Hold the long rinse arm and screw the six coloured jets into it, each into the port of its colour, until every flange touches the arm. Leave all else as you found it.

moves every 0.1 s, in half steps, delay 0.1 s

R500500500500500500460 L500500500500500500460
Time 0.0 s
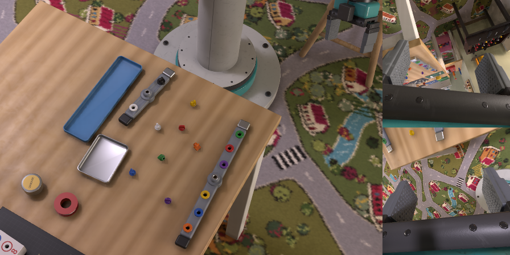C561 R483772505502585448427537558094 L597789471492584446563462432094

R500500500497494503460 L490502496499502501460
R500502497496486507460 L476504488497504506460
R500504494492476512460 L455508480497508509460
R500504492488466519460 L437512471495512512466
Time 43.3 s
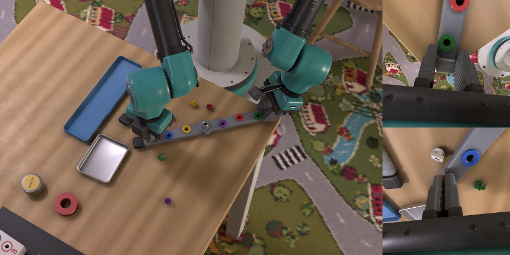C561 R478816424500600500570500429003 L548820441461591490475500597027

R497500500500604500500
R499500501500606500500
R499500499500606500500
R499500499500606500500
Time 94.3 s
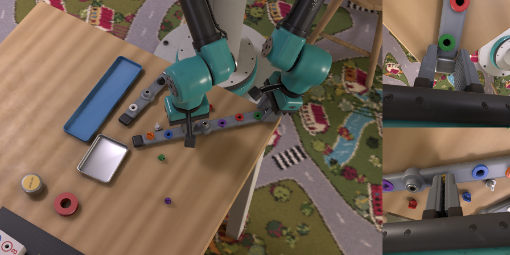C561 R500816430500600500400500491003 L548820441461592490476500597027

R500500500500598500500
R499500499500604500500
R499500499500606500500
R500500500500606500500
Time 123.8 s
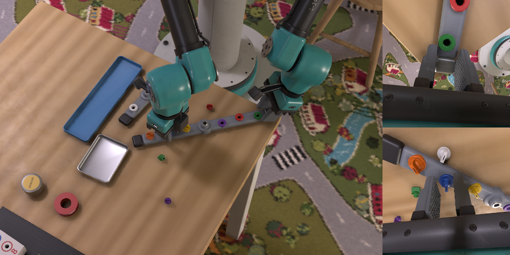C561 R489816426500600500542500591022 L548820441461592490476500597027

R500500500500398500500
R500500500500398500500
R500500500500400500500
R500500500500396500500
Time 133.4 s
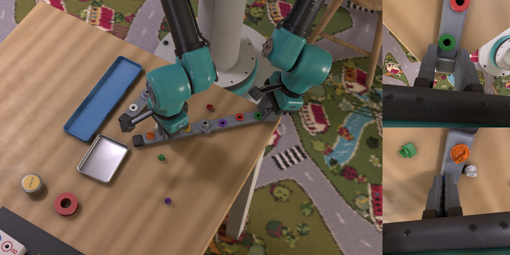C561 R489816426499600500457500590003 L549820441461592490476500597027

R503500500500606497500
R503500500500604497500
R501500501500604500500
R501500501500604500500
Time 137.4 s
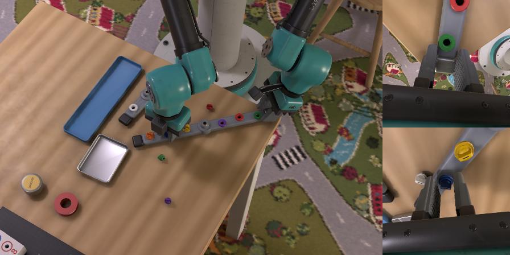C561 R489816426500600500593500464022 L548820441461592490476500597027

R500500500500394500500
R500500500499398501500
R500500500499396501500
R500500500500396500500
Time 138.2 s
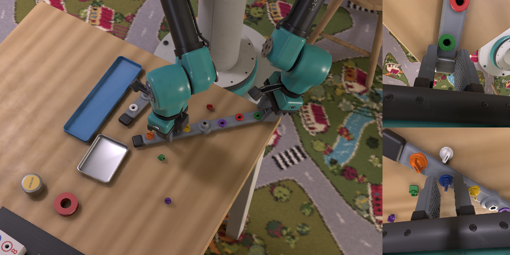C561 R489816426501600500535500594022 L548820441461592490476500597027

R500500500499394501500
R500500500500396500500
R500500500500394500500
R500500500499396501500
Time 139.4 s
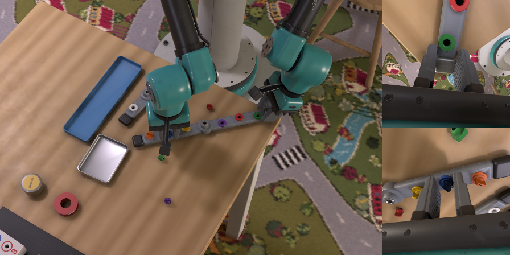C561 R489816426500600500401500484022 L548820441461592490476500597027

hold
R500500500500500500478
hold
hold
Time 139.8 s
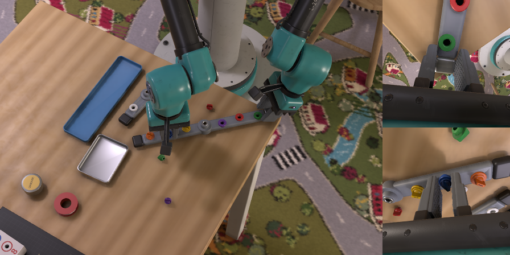C561 R489816426500600500401500484004 L548820441461592490476500597027

hold
R500500500500506500500
R500500500500542500500
R500500500500582500500
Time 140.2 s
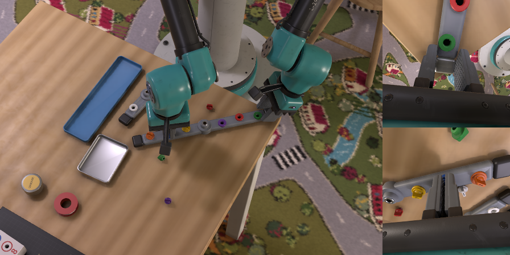C561 R489816426500600500400500506003 L548820441461592490476500597027

R500500500500602500500
R500500500500604500500
R500500500500608500500
R500500500500608500500
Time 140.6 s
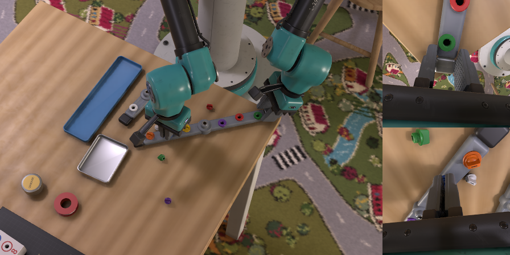C561 R489816426500600500427500568003 L548820441461592490476500597027

R500500500500608500500
R500500500500604500500
R500500500500580500500
R500500500500554500500
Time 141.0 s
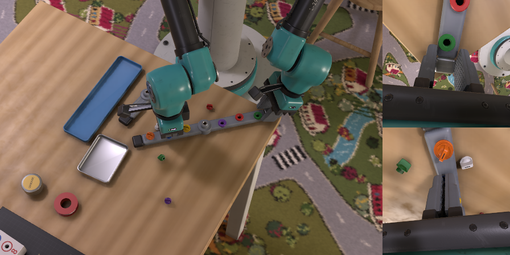C561 R489816426500600500491500600003 L548820441461592490476500597027

R500500500500538500500
R500500500500534500500
R500500500500534500500
R500500500500536500500
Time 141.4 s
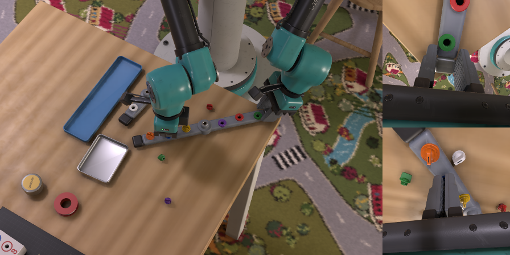C561 R489816426500600500519500598003 L548820441461592490476500597027

R500500500500560500500
R500500500499588499500
R500500500499602499500
R500500500501606499500
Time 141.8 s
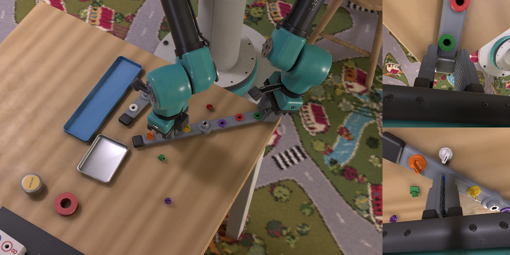C561 R489816426500600500570500571003 L548820441461592490476500597027

R500500500501608499500
R500500500500608500500
R500500500500608500500
R500500500500606500500
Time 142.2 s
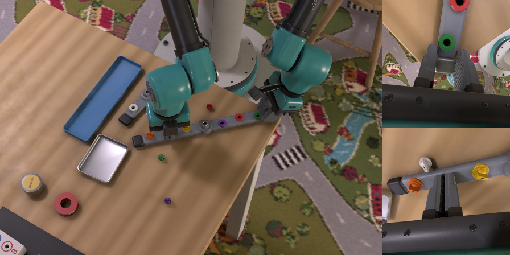C561 R489816426500600500600500498003 L548820441461592490476500597027

R499500499500606500500
R499500499500606500500
R500502500500608500500
R500500500500606500500
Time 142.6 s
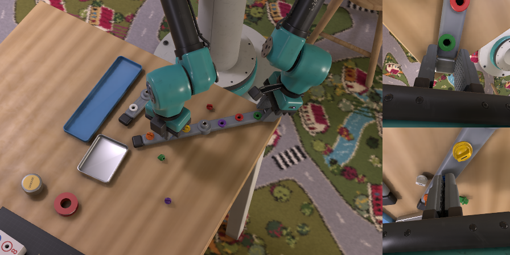C561 R489817426500600500567500426003 L548820441461592490476500597027

R500500500500606500500
R499502499500604500500
R499502499500588500500
R500500500500572500500
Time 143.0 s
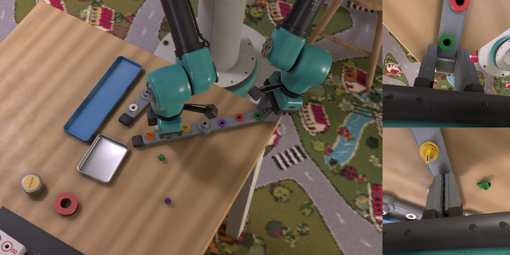C561 R489817426500600501499501400003 L548820441461592490476500597027

R500500500499554501500
R500500500499544501500
R500500500500532500500
R499500499500518500500
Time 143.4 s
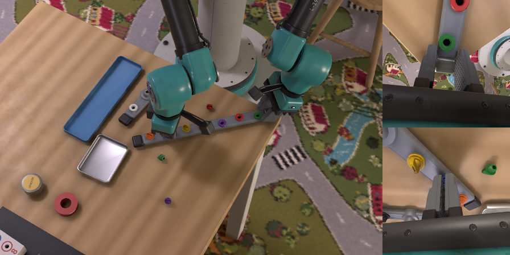C561 R489817426500600500466500406003 L548820441461591490476500597027

R499500499500512500500
R500500500500510500500
R500500500500500500500
hold
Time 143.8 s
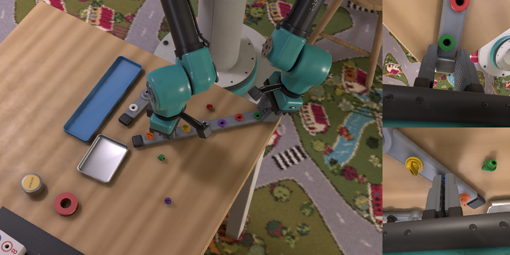C561 R489817426500600500461500408003 L548820441461591490476500597027

hold
hold
hold
R500500500500522500500
R500500500500548500500
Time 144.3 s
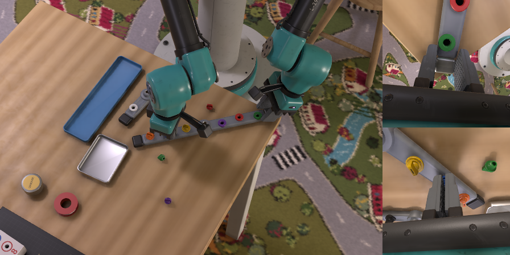C561 R489817426500600500457500410004 L548820441461591490476500597027

R500500500500498500500
hold
hold
hold
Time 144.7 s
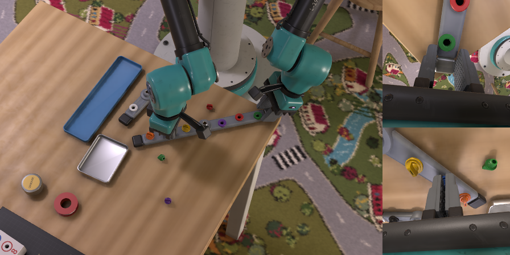C561 R489817426500600500458500409004 L548820441461591490476500597027

hold
R500500500500502500518
hold
hold
hold
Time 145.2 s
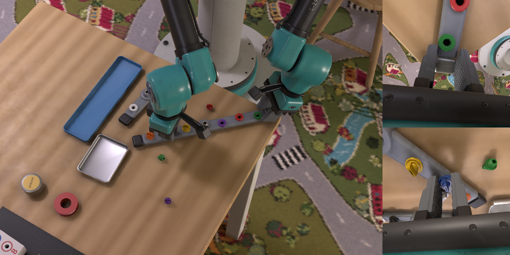C561 R489817426500600500458500409022 L548820441461592490476500597027

hold
hold
L500500500500500500519
hold
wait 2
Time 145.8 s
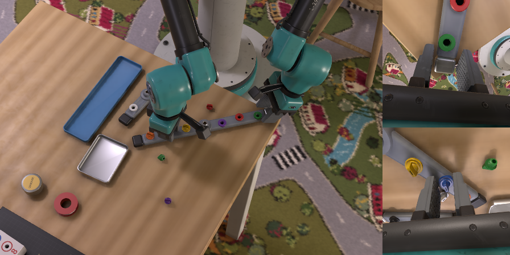C561 R489817426500600500457500410022 L548820441461592490476500597044

hold
hold
R500484500 L500482500
R500468497499496501516 L500464500499502499474
R501460484494480503500 L503448506496510493500
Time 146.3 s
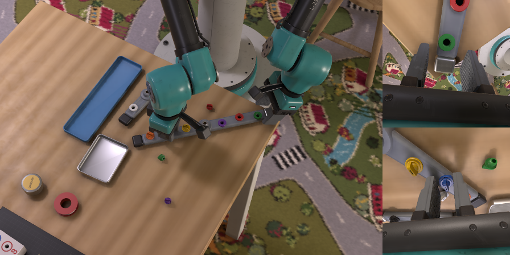C561 R489813426500600500458500409028 L548816441461592490476501597043

R500464467487458505500 L507442510492520488500
R500474450483436509500 L512452514487534479500
R501490441479418513500 L516470518482546472500
R501500435477410519500 L516480521479552470500
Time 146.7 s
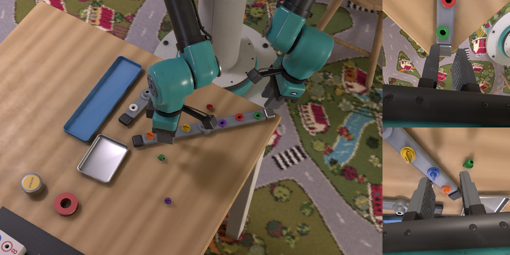C561 R489808418497599490494490401038 L551807443470595489496510599020

R500500432478410523500 L518482522479554470500
R502504431480410528500 L516480521481554471500
R502506431480412530500 L515480519481554474500
R501510435481418532500 L516480521482552475500
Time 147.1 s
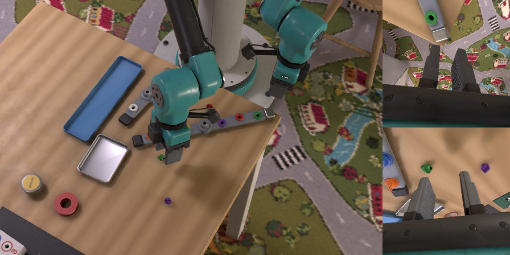C561 R489808403492595471561481423038 L554802448486598483540521589020

R499510442483426530500 L518480519481552477500
R500510450484436529500 L515478519482552478500
R500508459487448526500 L515480519482552481500
R499506469492464520500 L515480519482550481500
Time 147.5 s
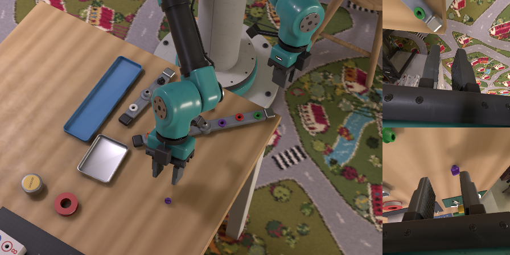C561 R489810391491589456594493466038 L558798452495596473574522563020

R501504479495476514500 L513478521484548482500
R500502489496486507500 L512480519484546485500
L513482518485542486500
L510484515487536488500
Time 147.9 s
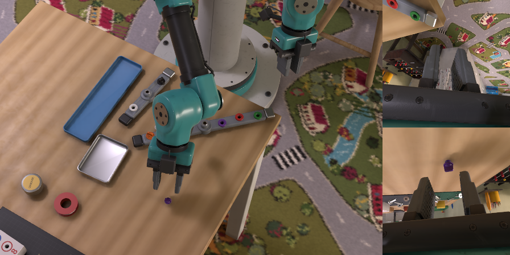C561 R489811387491587451598500482038 L561793457495593463594517530020

L506486511488530492500
L506490508491522495500
L506494505496514496500
hold
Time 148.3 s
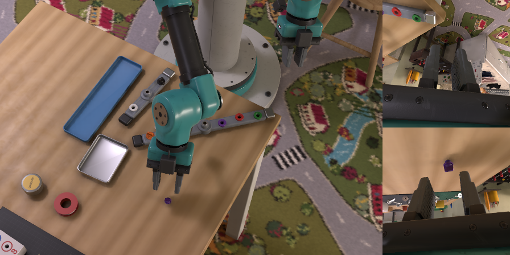C561 R489811387491587451598500482038 L562790459493590457599512510020

hold
L500500500500500500500
hold
R501502499500500500487
R501508487
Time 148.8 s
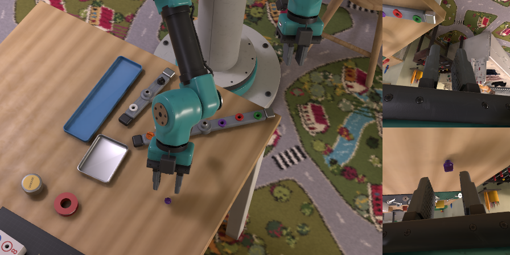C561 R489811387491587451598500482033 L562790459493590457599512508020

R501516476
R499526469
R499530469
R499532477
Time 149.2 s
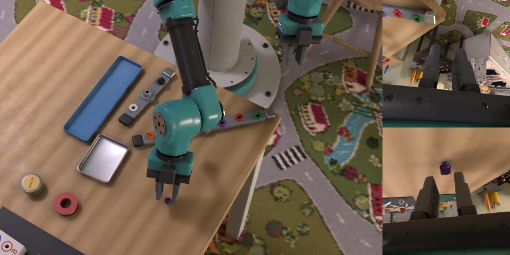C561 R489816381491587451598500482025 L562790459493590457599512508020

R500524489
R500514494
hold
hold
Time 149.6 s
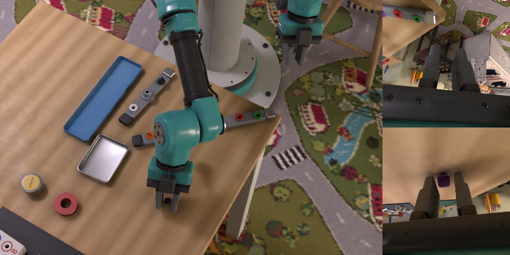C561 R489819380491587451598500482025 L562790459493590457599512508020

R500500500500500500485
hold
hold
hold
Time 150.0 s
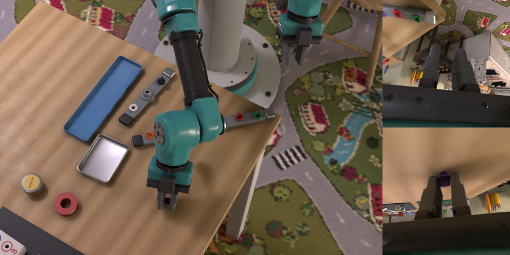C561 R489819380491587451598500482015 L562790459493590457599512508020

hold
R500502500500500500494
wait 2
R500484500
R503466503500502500500
R520456519506514497500
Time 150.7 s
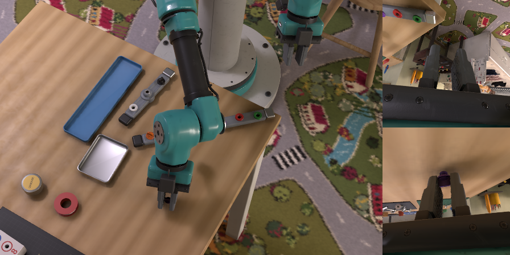C561 R489816380491587451598500481015 L562790459493590457599512508020

R541464538510530495500
R560480553511544497500
R569494564511550500500
R567500563507550501500
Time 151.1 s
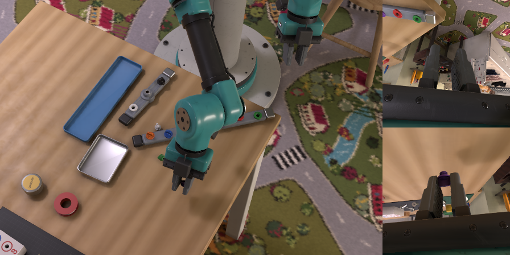C561 R501811390480590462589500454015 L562790459493590457599512508020

R564500557500548503500
R557502550496542504500
R551506545495538506500
R541512538493532504500
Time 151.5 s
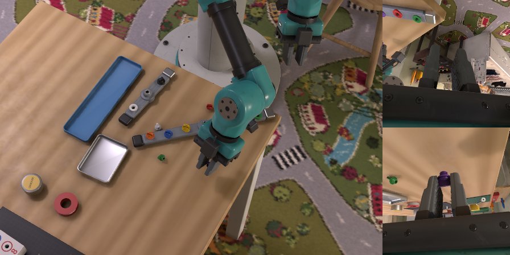C561 R514811402466589469569501428015 L562790459493590457599512508020

R534520529493524504500
R519528518494514503500
R510534507
R500530500
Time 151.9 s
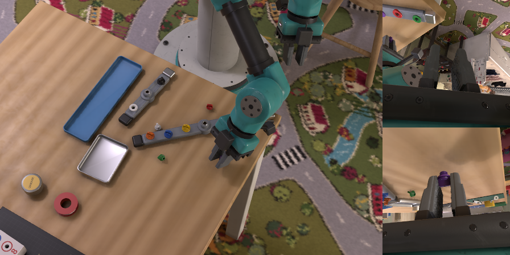C561 R519818406460587470560500420015 L562790459493590457599512508020

R500520500
R500508500
R500504500
hold
hold
R500500500
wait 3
R500500500500500500510
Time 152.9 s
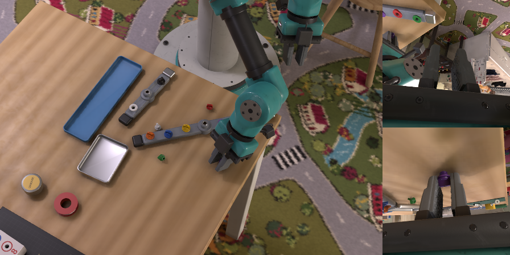C561 R518819406460587470560500420015 L562790459493590457599512508020

hold
hold
hold
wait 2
R500484500 L496500496500490500495
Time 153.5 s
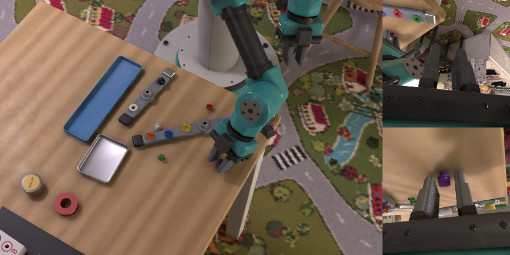C561 R518819406460587470560500420025 L562790459493590457599512508020

R497470500503498500513 L490498490501476501500
R490460502510486498500 L482496484502462504500
R479460505518472495500 L478496477503450506500
R468472508524456492500 L474494473504438507500
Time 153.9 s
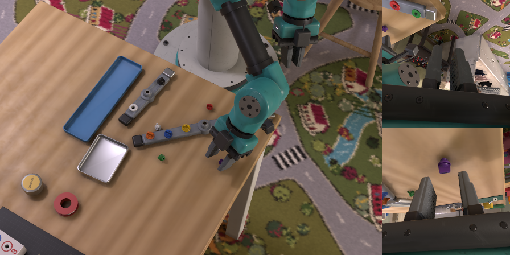C561 R517813406463588471566503425038 L560790456500590457595514529015

R461484510527442489500 L468492470506426508500
R456490509524436489500 L465494470507422510500
R455492507519434488500 L465494470509418511500
R458494510515434487500 L465494470510416512500
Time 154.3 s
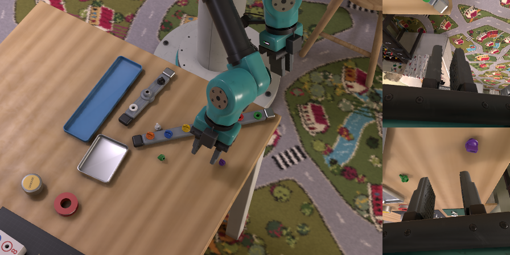C561 R507809408485596476594507467038 L552788449516594469558517580015

R455494510509434487500 L461494472512414514500
R455496507504434487500 L461494472515412516500
R455500507500434489500 L459494473516412521500
R455500507494436489500 L457494473519414523500
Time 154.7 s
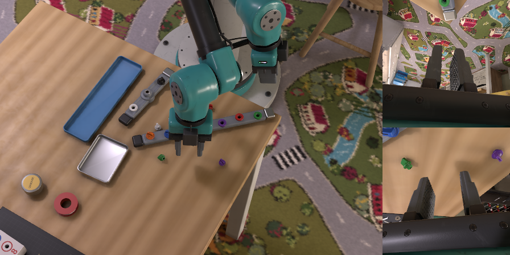C561 R499808410503597478600499510038 L545787444519598488502512599015

R456498509488440489500 L457492473525416526500
R458498507486444492500 L457492473529418530500
R462498506483448495500 L457492473532422533500
R468502505483458498500 L457492473535430533500
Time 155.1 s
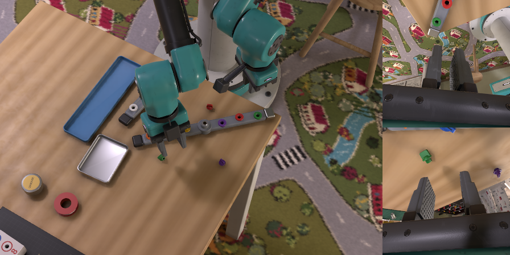C561 R490808412521594474585496552038 L535785439497599514443487581015

R472506504486466498500 L458492472538438533500
R483512503491478497500 L464492477534452529500
R489518500496488499500 L470494480528462526500
R499514501 L480494487522474520500
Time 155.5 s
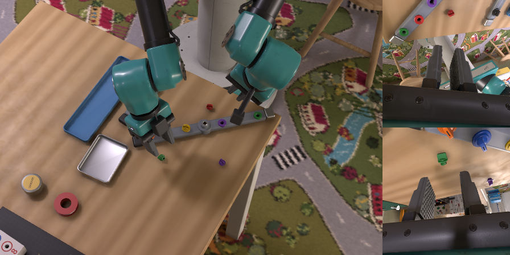C561 R484810413529591471571500570038 L525783433464587532421453540015

L488496489516482515500
L494498495509490508500
L497500497
hold
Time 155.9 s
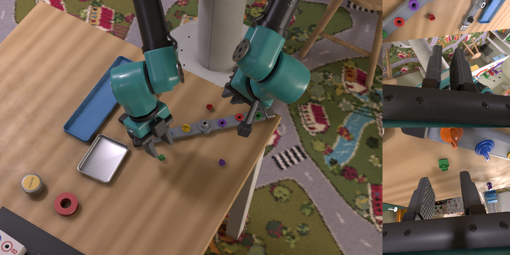C561 R484811413529591471571500570038 L523783432455582535422444528015

hold
R505506491500500500487
R511516485
R516526482
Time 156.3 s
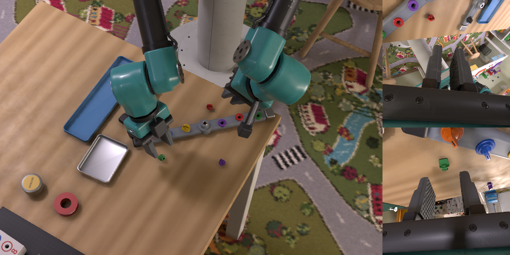C561 R485812411529591471571500570029 L523783432455582535422444528015

R516530482
R511528488
R505524494
hold
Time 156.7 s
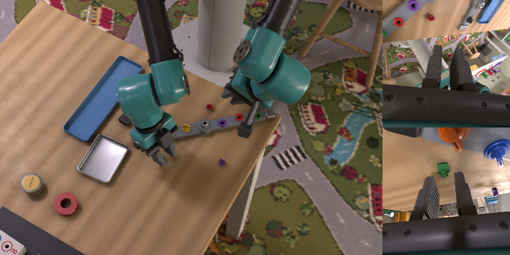C561 R488818409529591471571500570025 L523783432455582535422445529015

hold
R500500500
R500502500500500500486
hold
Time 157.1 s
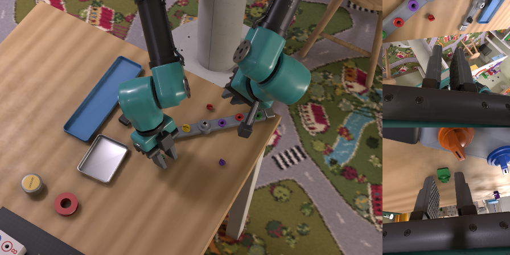C561 R488819408529591471571500570025 L523783432455582535422444529015

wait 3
R500500500500500500495
hold
hold
R500482500
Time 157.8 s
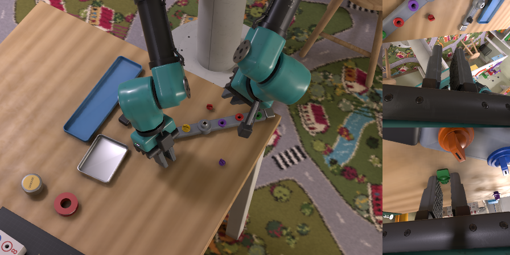C561 R488819408529591471571500570015 L523783432455582535422444529015

R500464500
R500446503503506497500
R502442507507516490500 L497500500
R502456521518540475500 L486500503
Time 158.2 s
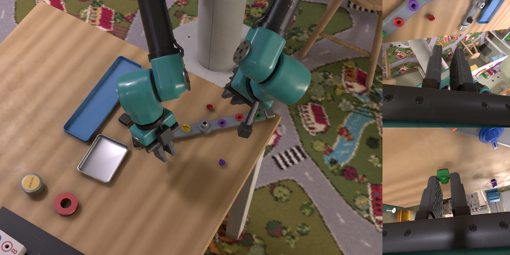C561 R488809409530591471575496566015 L523783432455582535422444529015

R501478534530564459500 L469504504
R499490540539574452500 L451506506
R500490541545578449500 L437508509
R501492540549576450500 L427506511
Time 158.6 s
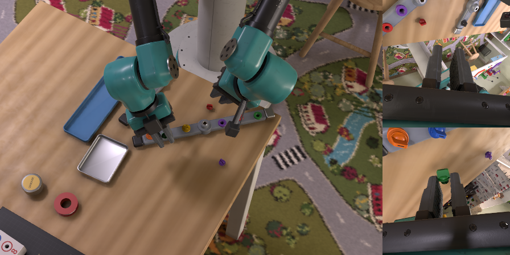C561 R488805417545585475589457513015 L513784433455582535422445528015

R501490540551574452500 L421506511500502500500
R501492540554572451500 L427508508
R500488538554570451500 L442506506
R500490538556568451500 L456506506500498500500
